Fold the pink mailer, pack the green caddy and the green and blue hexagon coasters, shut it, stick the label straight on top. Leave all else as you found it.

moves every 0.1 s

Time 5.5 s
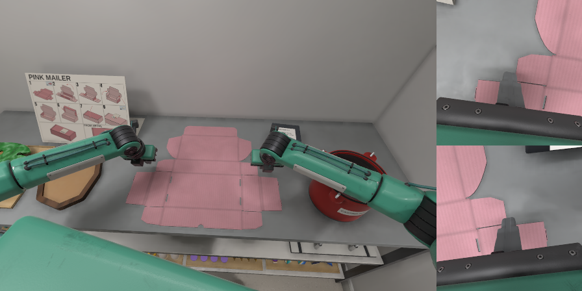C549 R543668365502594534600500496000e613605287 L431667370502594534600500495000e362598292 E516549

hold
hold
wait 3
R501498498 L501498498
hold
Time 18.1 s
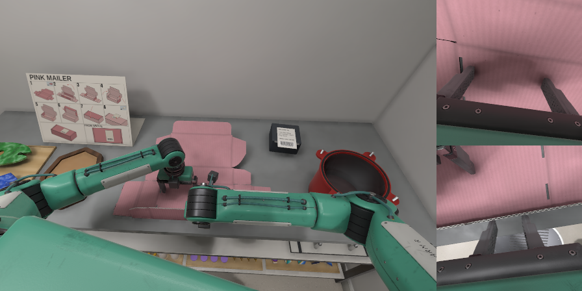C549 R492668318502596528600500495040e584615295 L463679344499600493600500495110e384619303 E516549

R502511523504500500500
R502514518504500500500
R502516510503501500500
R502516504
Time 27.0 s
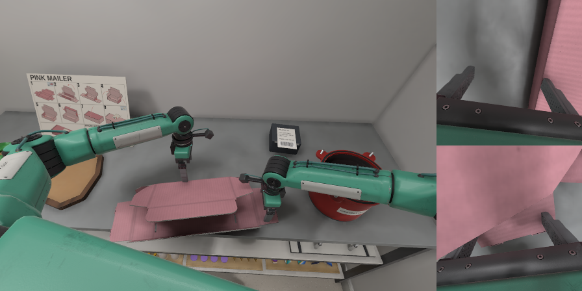C549 R543681332500600500502500600101e619592292 L470666359501598483501483402110e391601324 E516549

L500529481511500501500
L499537490e494509491
R500502502500500500500 L500502503500500500500
L499501506501500500500
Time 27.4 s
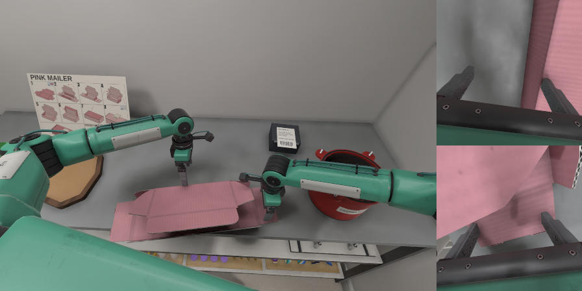C549 R543680332500600500501500600100e619591291 L470664356502597477500477403110e390599323 E516549

R500502502500501500500
hold
hold
R500502497
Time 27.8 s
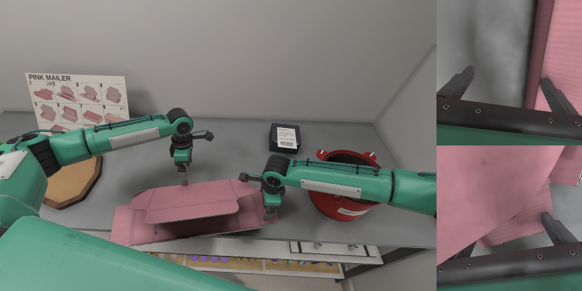C549 R543680332500600500502500600101e619591291 L470664355502598480500480402110e389599323 E516549

hold
R500503498 L496503504
R500505498 L489501512
R500507498 L485500521
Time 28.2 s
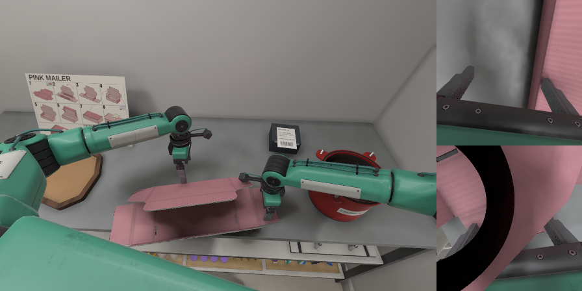C549 R543680332500600500502500600101e619591291 L468664359502598481501481402110e388599322 E516549

L489500528503501501500
R500507497500502501500 L499499532503503502500
R500507497500504501500 L508498535503503502500
R500507496500506500500 L513499535503503501500
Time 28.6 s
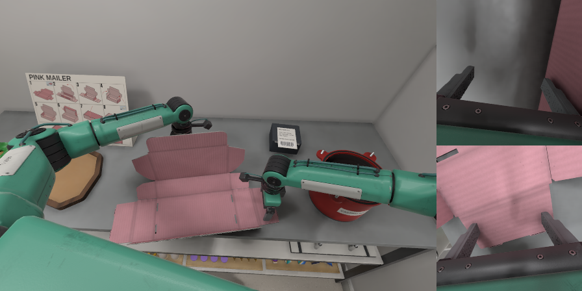C549 R543680332500600500504500600101e619592291 L468664373500599484498484401110e394598326 E516549

R500507495500507500500 L512502535504502501500
R499507495500507501500 L510505536504502501500
R499507495500507501500 L506509535504501501500
R499507494500507500500 L503510528
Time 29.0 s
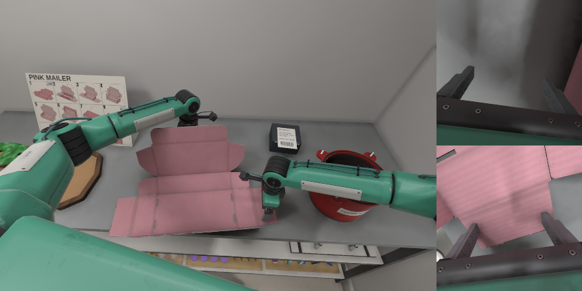C549 R543680331500600500512500599101e619592290 L471667388498599489496488401110e404599332 E516549

R499507494500508500500 L501506514502500500500
R499507494500508500500
R500507494500507500500
R499499495500507501500 L500499499
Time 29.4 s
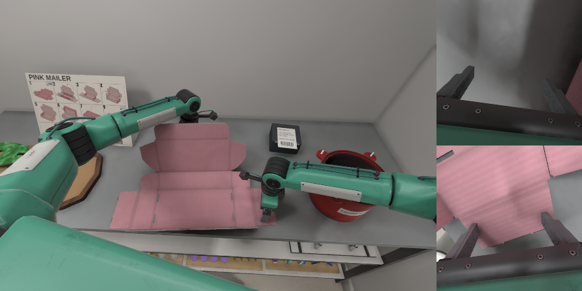C549 R542680330500600500520500598102e619593290 L472668390499599490496490401110e407599332 E516549

R498482495500507501500
R492467496502511501500e503487503
R481463494505522501500
R472470492507530502500
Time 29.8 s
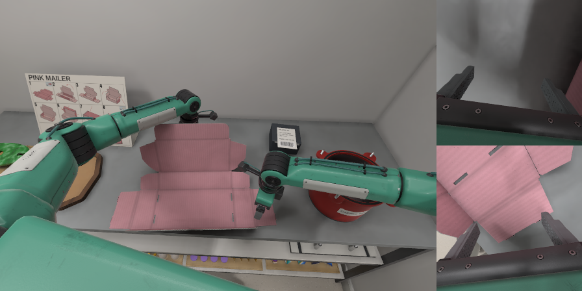C549 R537668328499600504543496590101e620590290 L471668390499599490496490401110e406599332 E516549

R468477491508533502500
R465482492507534503500
R462488493507535504500
R459493494507534505504e469521509
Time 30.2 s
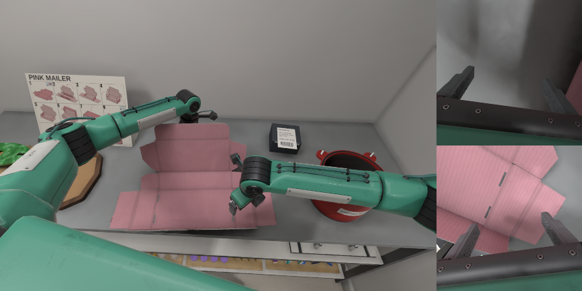C549 R521662325500599516582491557102e612596293 L471669390499599490496490401110e406599332 E516549

R455498493507533507500e463525508
R452502494508533507503e458529505
R451504494508533507500e453531503
R451508496508529507500e452529501
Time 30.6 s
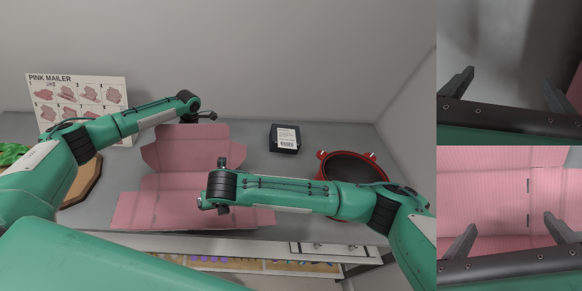C549 R500663323500596527599496511108e594608295 L472669390499599490496490401110e407599332 E516549

R453516498507521505500e452526499
R456523501507513503500e454521497
R458529503506506502500e457516497
R468526503505501501500
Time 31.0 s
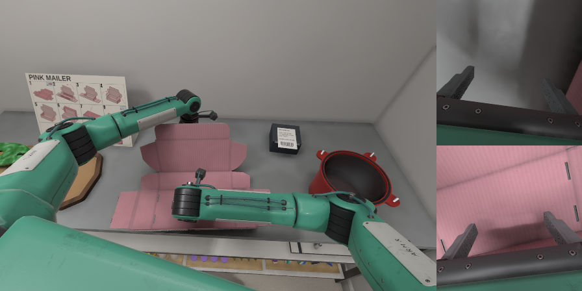C549 R482673324502594535600500494108e574617294 L472669390499599490496490401110e407599332 E516549

R485514501503499500500
hold
hold
R501499499
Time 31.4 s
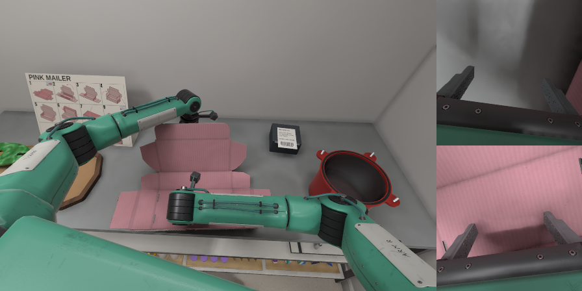C549 R479675324502593537600500495108e570619294 L472669390499599490496490401110e407599332 E516549

R501502498498498500500
R503506495495495500500
R504510494494494500500
R503512496
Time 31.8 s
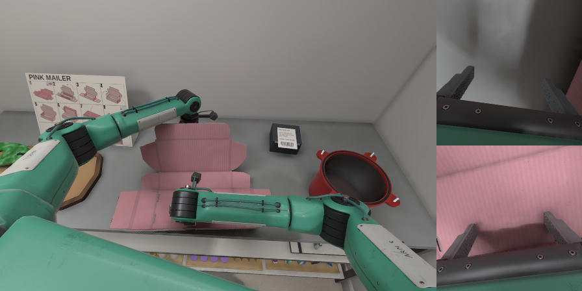C549 R480679322500595531600500501108e572619293 L472669390499599490496490401110e407599332 E516549

R501511500499500500500 L501503497
R500505505500502500500 L500510494
R500504509500503501500 L499516491499500500500
R500504512500504501500 L499516491500500500500
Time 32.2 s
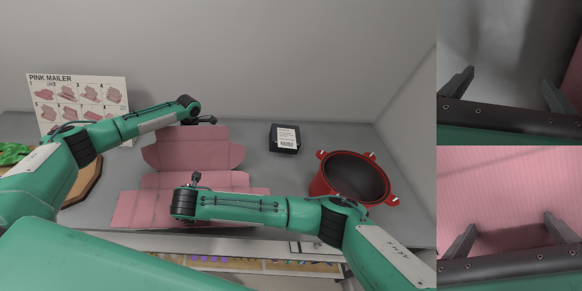C549 R480680325501595530600499498109e571620294 L471673388499599489496489401110e407601332 E516549

R501506511500504501500 L500512491501500500500
R501509507 L500510490502500500500
R501511504501502501500 L500507491502500500500
R502512502
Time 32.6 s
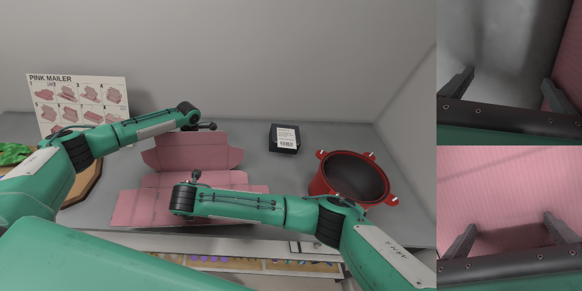C549 R479680327502595530600500496108e569620294 L471677385499600491496491400109e405603330 E516549

hold
hold
hold
Le500495503
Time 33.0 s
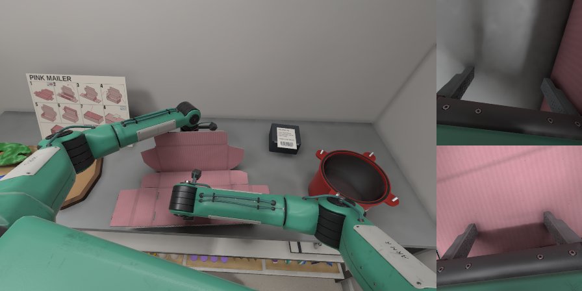C549 R479680327502595531600499496108e569620294 L471677385499600491496491400109e405603330 E516549

L500500500e499485508
Le499477511
Le500475512
L500498501501500500500e501474512
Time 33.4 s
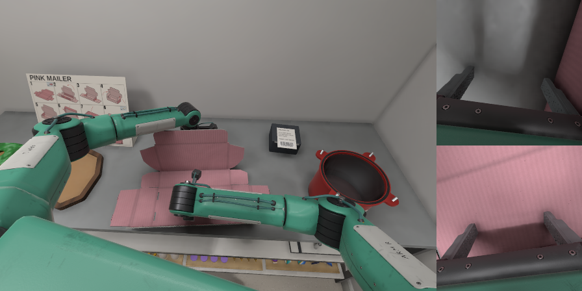C549 R480680327502595531600499496108e569620294 L471678385499600491496491400110e404595334 E516549

Le503475512
Le505475511
Le507475511
L501498501e509475511
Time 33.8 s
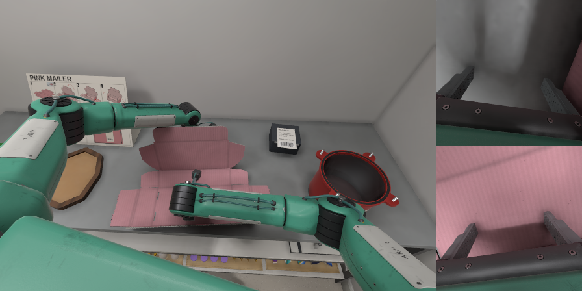C549 R480680327502595531600499496108e569620294 L471678385499600492496492400110e406584339 E516549

Le508477509
hold
hold
hold
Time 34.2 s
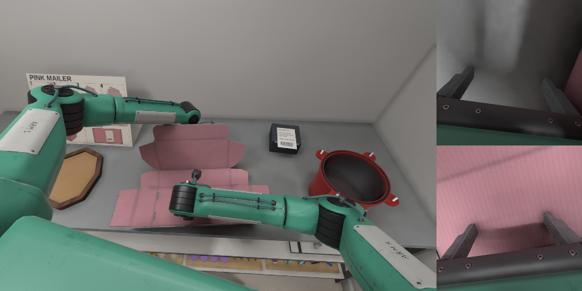C549 R480680327502595530600499496108e569620294 L471677385499600492496492400110e407578341 E516549

L499499492500496500500
L499499485499493500500e493496498
L498496480494494500500
L498492479488498499500
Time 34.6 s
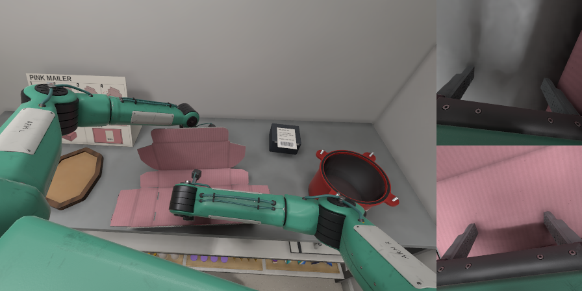C549 R480680327502595531600499496108e569620294 L471676379500599486504486401110e405577340 E516549

L499491478489500499500
L500491478493500500500
L500491477
L500493476
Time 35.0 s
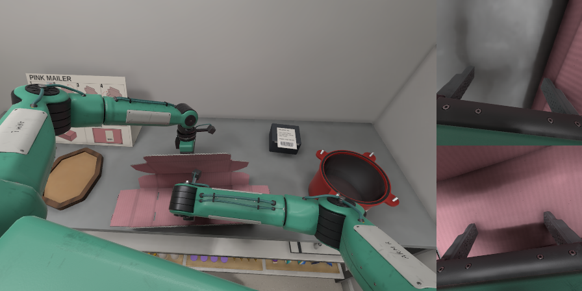C549 R480680327502595530600499496108e569620294 L471672369501597477504477403109e402576339 E516549

L501496474502500500500e489494496
L501499473506500500500e489493496
L500502474510501501500
L500506475511501501500
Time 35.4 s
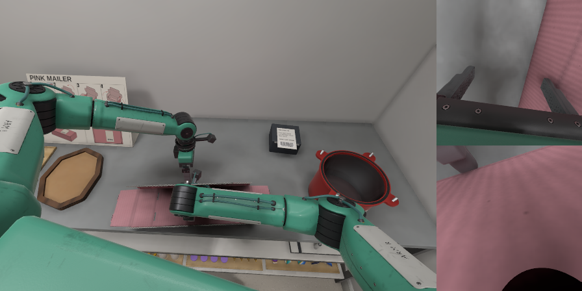C549 R480680327502595530600499496108e569620294 L471671359500599488504488401109e396574337 E516549

L500510481509501501500
L499513487506501500500
L499515493
L499518495
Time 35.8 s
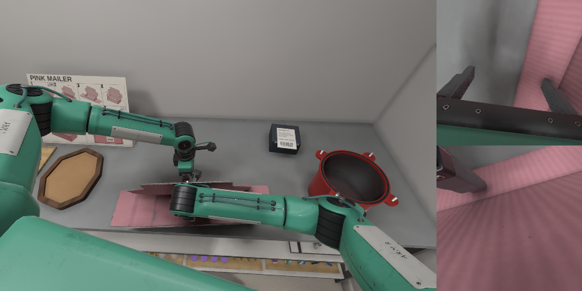C549 R480680328502595531600499496108e569620294 L471674356500600494504494400109e394574336 E516549

L499517497
hold
hold
hold
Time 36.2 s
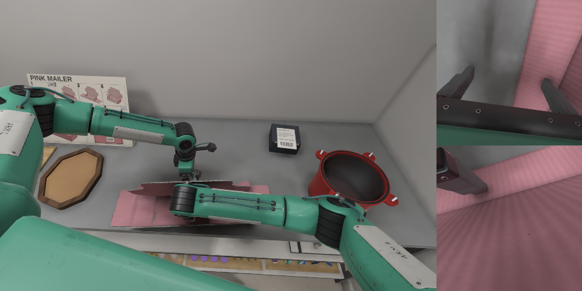C549 R480680328502595531600499496108e569620294 L472675355500600491503491400109e395575336 E516549

hold
hold
hold
hold
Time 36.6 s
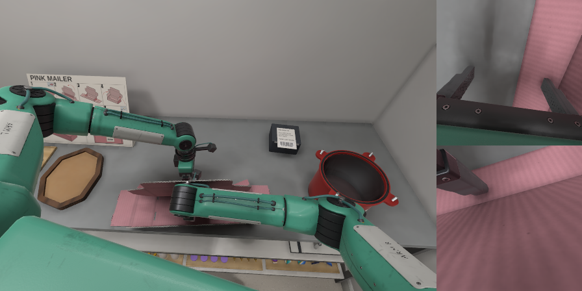C549 R480680328502595531600499496108e569620294 L472675355500600491503491400110e395575336 E516549

hold
hold
hold
hold
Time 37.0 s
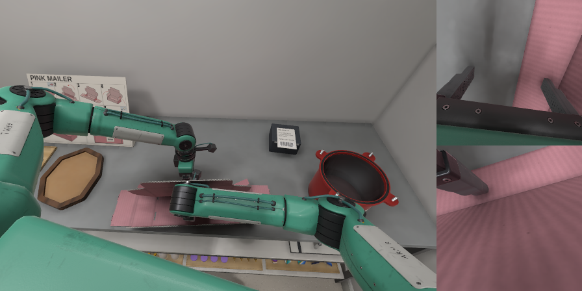C549 R480680328502595531600499496108e569620294 L472675355500600491503491400110e395575336 E516549

hold
hold
hold
L495498510499499501500
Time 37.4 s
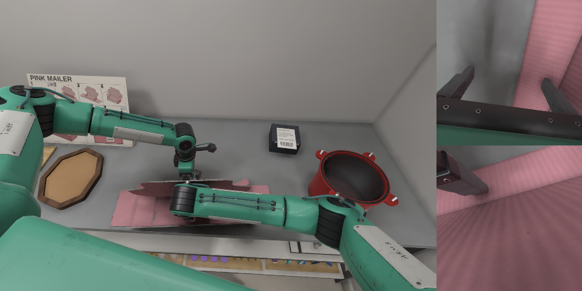C549 R480680328502595531600499496108e569620294 L472675355500600490503490401109e395575336 E516549

L493487522493498500500
L491486535492499500500
L490491542494500500500e511497506
L483495544500499500500e505496503
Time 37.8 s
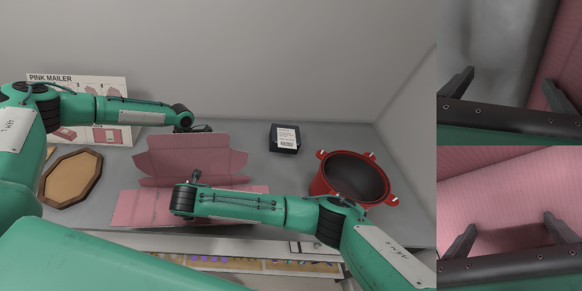C549 R480680327502595531600499496108e569620294 L467670370501598479505479402110e398574338 E516549

L472497542507496500500e494495498
L460497531508489501500e481495491
R501510502 L453498518506482501500e473494486
R502502502 L449499508505478501500
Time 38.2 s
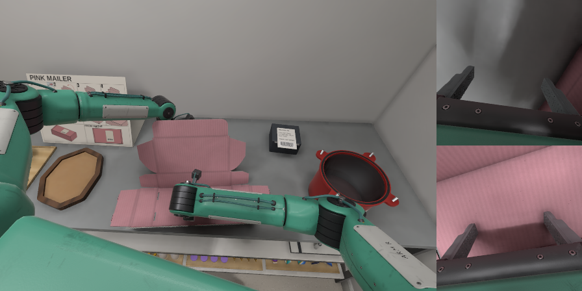C549 R480680327502595530600499496108e569620294 L449669381502599488524488404110e391571334 E516549

R503492504500500501500e504494505 L449498503504476500500
R507487513498498501500 L449497500503474500500
R511487520496496501500 L449497498502474501500
R516493525494495500500 L451498495502473501500
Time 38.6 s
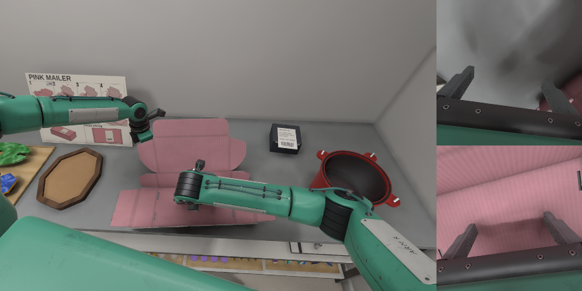C549 R483676333500597526600500499108e573616296 L428668381505600494559492419110e376569322 E516549

R517498527493494500500 L454500493502470500500e474494475
R510500518495496501500 L462502487501468500500e479494479
L471503481500467499500
L479504476499466499500
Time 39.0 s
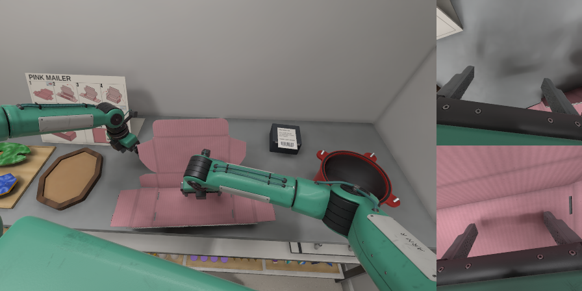C549 R487676340499598520600500504108e575613297 L413670374508600498589492456110e365567311 E516549

R501499499 L484505473498466499500
L487505473498466499500
R501500499 L488505474498468499500
L492503484499480499500
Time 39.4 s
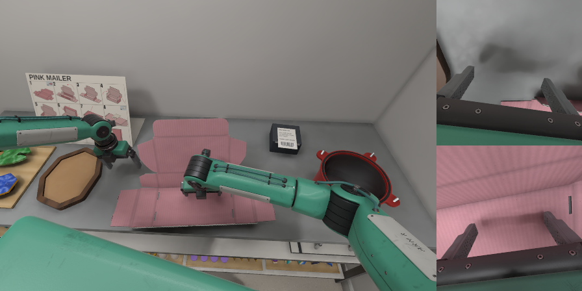C549 R487676340499598520600500504108e575613297 L407672364510600499600490502110e358566302 E516549

hold
L501500499500499500500
hold
hold
hold
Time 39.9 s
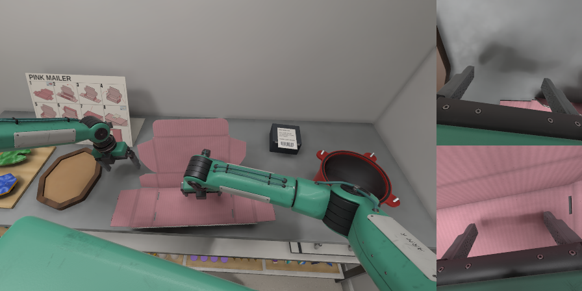C549 R487676340499598520600500504108e575613297 L407672363510600499599490505110e358566301 E516549

hold
hold
R500500499
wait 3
R500505508
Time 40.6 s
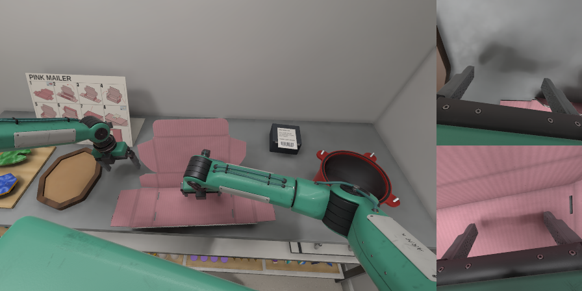C549 R487677341499598520600500504108e574613298 L407672364510600499599490505110e358566301 E516549

R500512516500501500500
R500516512 L501499499
R500515505 L502500496
R501511500 L509505484504500499500
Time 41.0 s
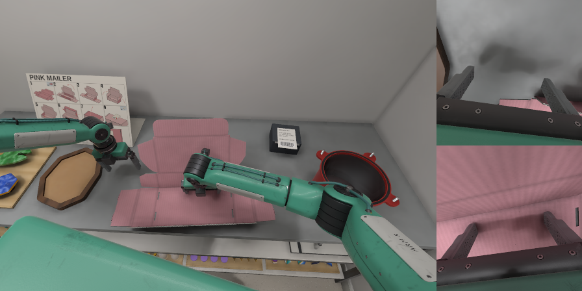C549 R486680345500598520600500503109e571614298 L408672363510599500599490505110e358566301 E516549

L515512473509501499500
L511511468512500499500
L505506467513499499500
L501503469514498499500
